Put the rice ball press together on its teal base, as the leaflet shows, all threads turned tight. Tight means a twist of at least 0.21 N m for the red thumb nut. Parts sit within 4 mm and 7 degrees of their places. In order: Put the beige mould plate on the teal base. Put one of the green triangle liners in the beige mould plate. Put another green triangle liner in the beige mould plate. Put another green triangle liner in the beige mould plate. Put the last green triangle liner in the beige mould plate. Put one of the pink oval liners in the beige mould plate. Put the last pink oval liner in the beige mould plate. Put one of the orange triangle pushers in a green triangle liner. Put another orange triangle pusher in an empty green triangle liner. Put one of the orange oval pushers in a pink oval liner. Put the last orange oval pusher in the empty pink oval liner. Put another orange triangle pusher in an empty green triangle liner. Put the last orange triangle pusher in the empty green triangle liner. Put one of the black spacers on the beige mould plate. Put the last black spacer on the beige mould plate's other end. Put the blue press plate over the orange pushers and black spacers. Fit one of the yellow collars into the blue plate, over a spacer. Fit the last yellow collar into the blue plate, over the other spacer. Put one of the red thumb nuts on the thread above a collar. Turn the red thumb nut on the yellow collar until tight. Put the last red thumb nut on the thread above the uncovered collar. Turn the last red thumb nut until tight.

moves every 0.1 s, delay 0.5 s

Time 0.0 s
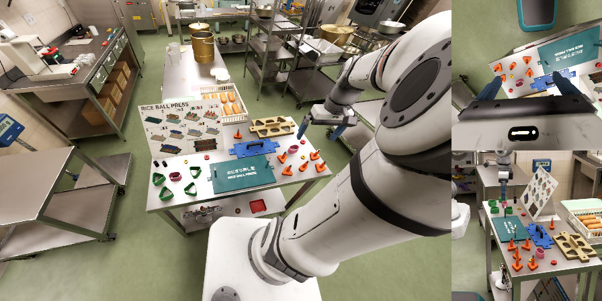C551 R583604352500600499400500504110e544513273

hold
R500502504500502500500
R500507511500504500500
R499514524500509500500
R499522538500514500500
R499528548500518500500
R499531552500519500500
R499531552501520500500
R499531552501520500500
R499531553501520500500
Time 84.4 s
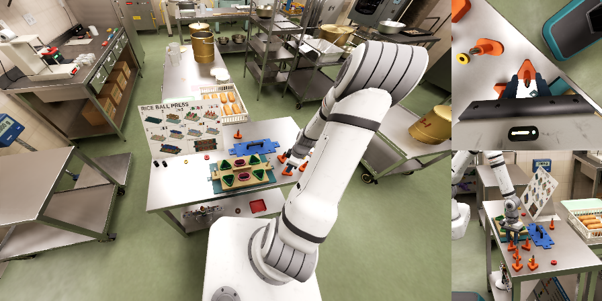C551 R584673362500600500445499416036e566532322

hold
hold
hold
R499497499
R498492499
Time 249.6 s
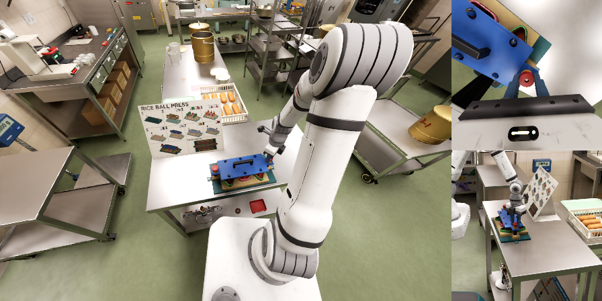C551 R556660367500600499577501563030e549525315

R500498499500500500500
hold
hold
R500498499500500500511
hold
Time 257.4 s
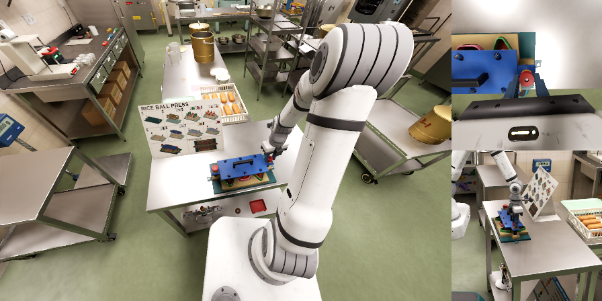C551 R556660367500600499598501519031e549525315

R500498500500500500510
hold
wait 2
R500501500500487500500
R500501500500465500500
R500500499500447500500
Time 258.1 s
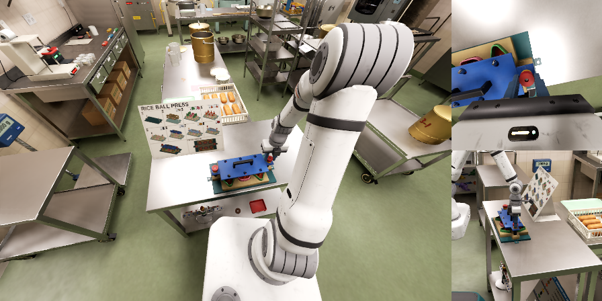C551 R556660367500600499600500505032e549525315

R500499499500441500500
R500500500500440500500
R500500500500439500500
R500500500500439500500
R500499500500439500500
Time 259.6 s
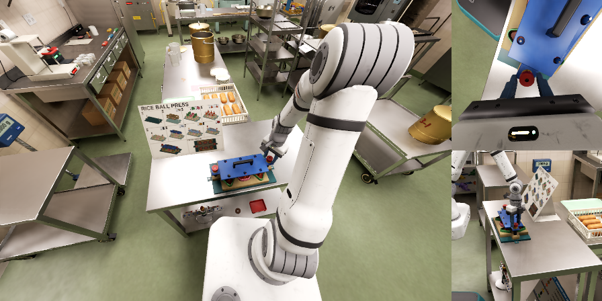C551 R556660368500600499418500557041e549525315

R500500500500439500500
R500500500501439500500
R500500500501440500500
R500500500500440499500
R500499499500439499500
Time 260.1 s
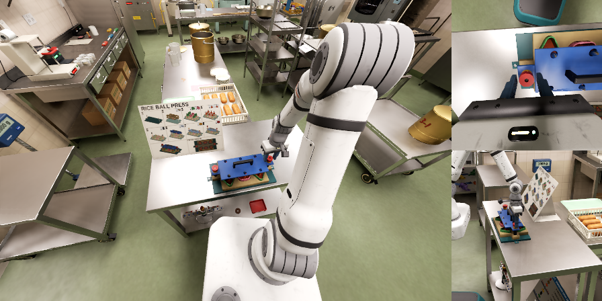C551 R556660368499600499410499456041e549525315

R500500499500439500500
R500500500500439500500
R500500500500439500500
R500499500500439500500
R500499500500440500500
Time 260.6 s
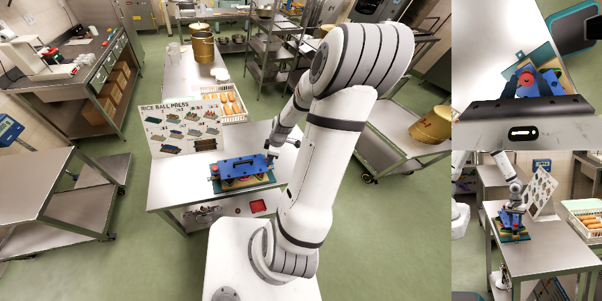C551 R556660368500600499492499400041e549524315

R501500500500452500500
R500500500500474500500
hold
hold
R500500500
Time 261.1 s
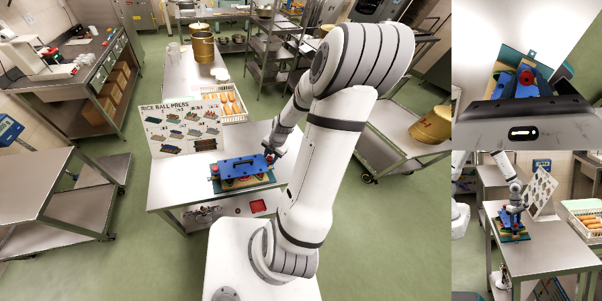C551 R556660368500600499582500443041e549524315

R500500500500500500460
hold
hold
R500500500
hold
hold
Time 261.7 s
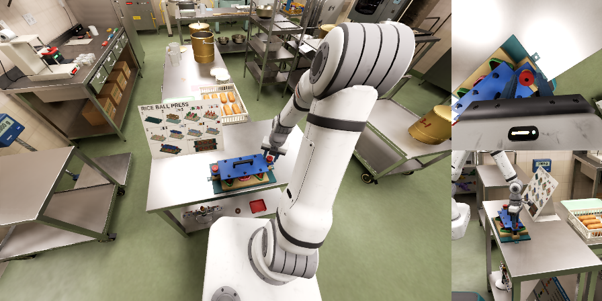C551 R556660368500600499593500464041e549524315

R500500500500504500500
R500500500500522500500
R500500500500542500500
R500500500500554500500
R500500500500557500500
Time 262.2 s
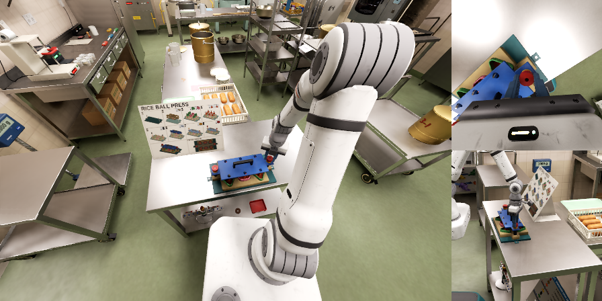C551 R556660368500600499593500464029e549524315

R501500500500557500500
R501500500500557500500
R501500500500557500500
R501500499500557500500
R501500499500557500500
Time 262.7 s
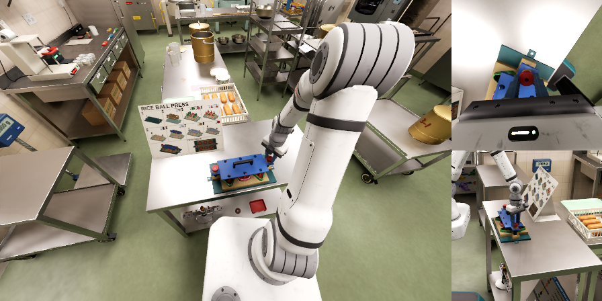C551 R556660368500600499551500414029e549524315

R501500499500557500500
R501500499500558500500
R501500499500558500500
R501500499500557500500
R500500499500557500500
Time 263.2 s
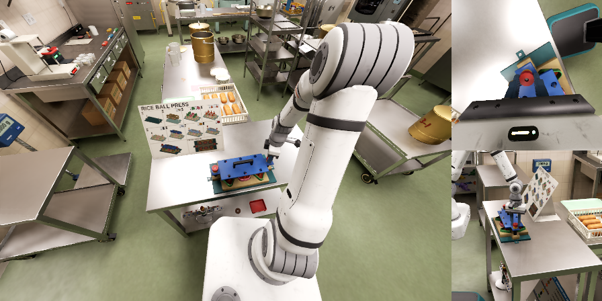C551 R556660368500600500457499410029e549524315

R500500499500557501500
R500499499500557501500
R500499499500557501500
R500499499500557501500
R500499499501557501500
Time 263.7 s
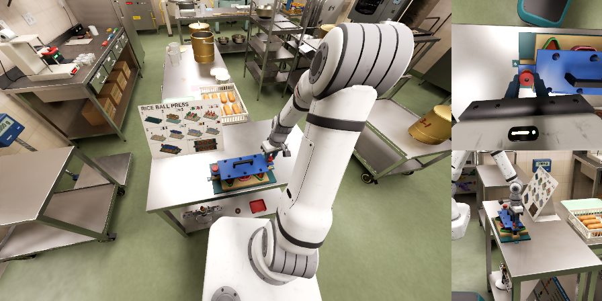C551 R556660368500600499401500486029e549525315

R500499499501558500500
R499499499501558500500
R499499499501557500500
R499499499501557500500
R499499499501557500500
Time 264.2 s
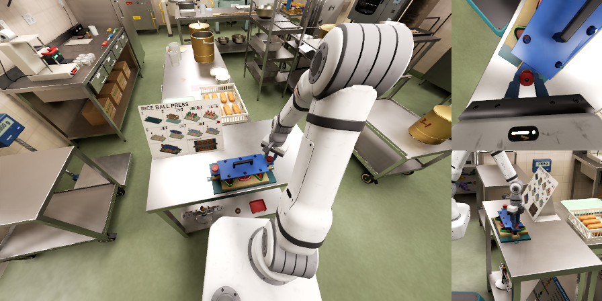C551 R557660368500600499433501575029e549525315

R499499499501557500500
R499499500501554500500
R499499500501537500500
hold
hold
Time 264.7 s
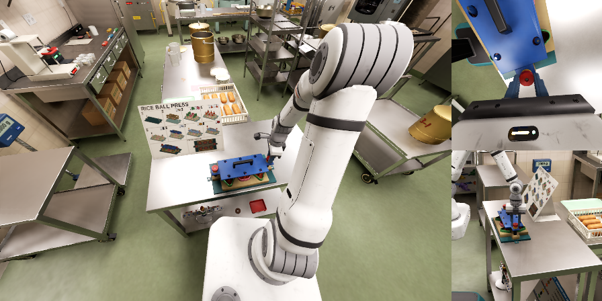C551 R556660367500600499525501597029e549525315

R500499500500503500500
hold
hold
R500499500500502500540
R500499500500502500540
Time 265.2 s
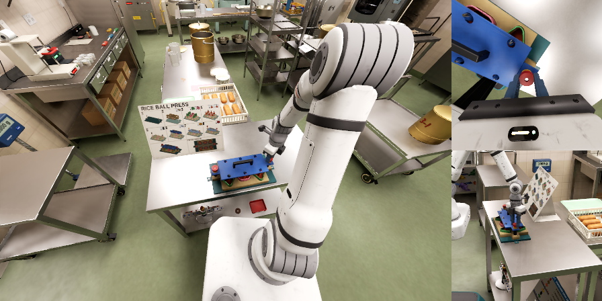C551 R557660368500600499568501573029e549525315

R500499500500502500540
R500499500500502500540
R500500500500501500540
R500500500500501500540
R500500500500500500540
R500500499500500500535
hold
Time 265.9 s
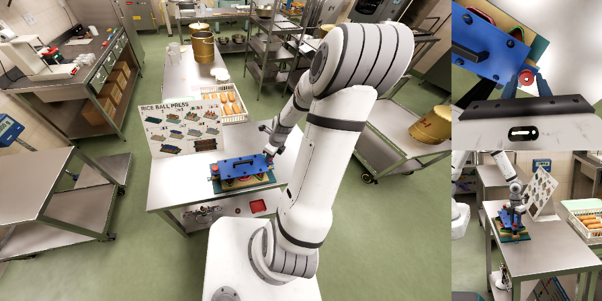C551 R557660368500600499569501572043e549525315

hold
hold
hold
R500499500
hold
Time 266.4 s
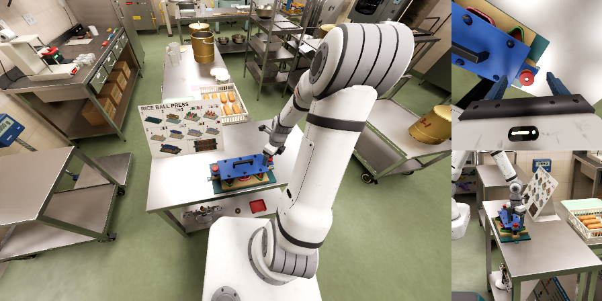C551 R557660367500600499570501572088e549525315

R500497500
R500492500
R500482500
R500470500
R500459500
R500453500
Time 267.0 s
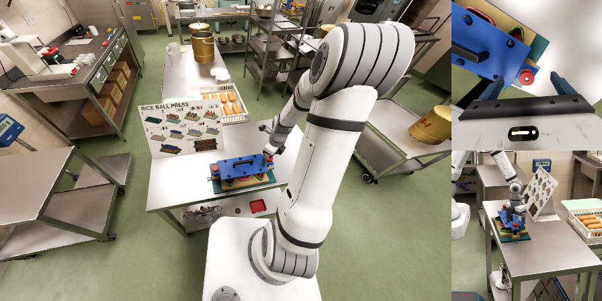C551 R557660367500600499570501572100e549524315

R500457499
R500468500
R500481500
R500492500
R500498500
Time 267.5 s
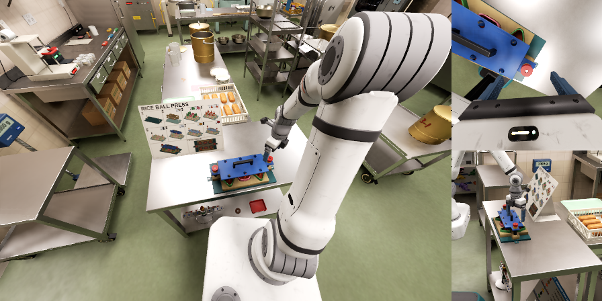C551 R557644368500600499570500572100e547519303

hold
hold
hold
hold
hold
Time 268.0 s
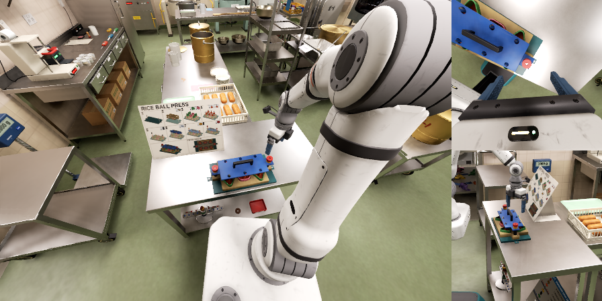C551 R556635368500600499570501572100e546517297

hold
hold
hold
hold
hold
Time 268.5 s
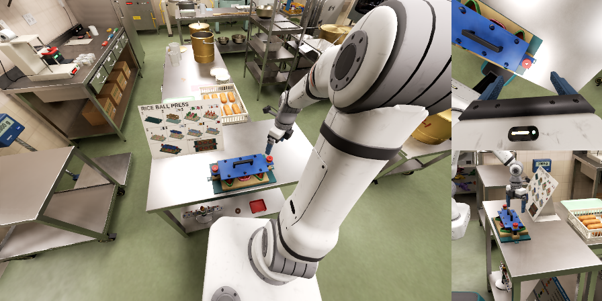C551 R556635368500600499570501572100e546517297

hold
hold
hold
hold
hold
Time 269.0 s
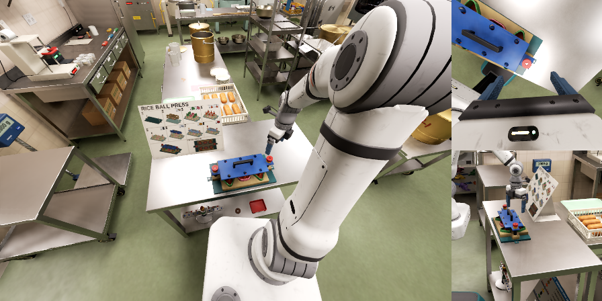C551 R556635368500600499570501572100e546517297

done
